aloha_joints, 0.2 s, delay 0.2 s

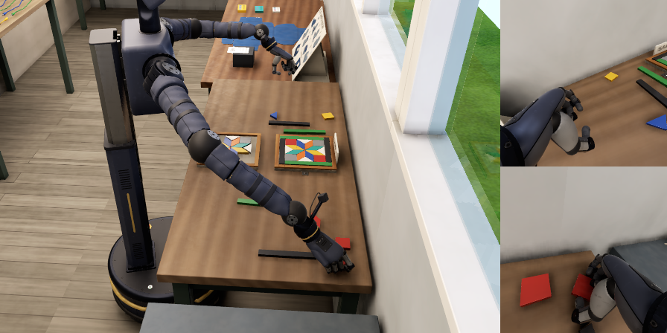R joints 58 75 -93 49 97 -16 44, 507 -743 2, 31 15 -94, 52 -85 3, 31, tips 16 15 107, 16 79 108, 6 44 74, -10 41 65, -21 39 59. L joints 57 58 -59 83 89 -49 6, 621 301 113, -5 -33 -94, -97 26 -4, 19, tips 17 -23 106, 17 -70 108, 6 -44 74, -10 -40 66, -22 -39 59. Torso joints 733. Base. Camera 44 -1705 1095, 17 80 -58, 98 -20 0
[0.992, 1.008, -1.025, 1.442, 1.549, -0.860, 0.099, 0.20, 0.017, -0.023, 0.106, 0.017, -0.070, 0.108, 0.006, -0.044, 0.074, -0.010, -0.040, 0.066, -0.022, -0.039, 0.059, 1.005, 1.306, -1.623, 0.855, 1.692, -0.285, 0.759, 0.33, 0.016, 0.015, 0.107, 0.016, 0.079, 0.108, 0.006, 0.044, 0.074, -0.010, 0.041, 0.065, -0.021, 0.039, 0.059, 0.733, 0.000, 0.000, 0.000]

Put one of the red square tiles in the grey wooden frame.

[0.992, 1.008, -1.025, 1.442, 1.549, -0.860, 0.098, 0.20, 0.017, -0.023, 0.107, 0.017, -0.070, 0.108, 0.006, -0.044, 0.074, -0.010, -0.040, 0.066, -0.021, -0.039, 0.059, 1.005, 1.306, -1.623, 0.855, 1.692, -0.285, 0.759, 0.22, 0.017, 0.021, 0.106, 0.017, 0.071, 0.107, 0.006, 0.044, 0.074, -0.010, 0.041, 0.065, -0.021, 0.039, 0.059, 0.733, 0.000, 0.000, 0.000]
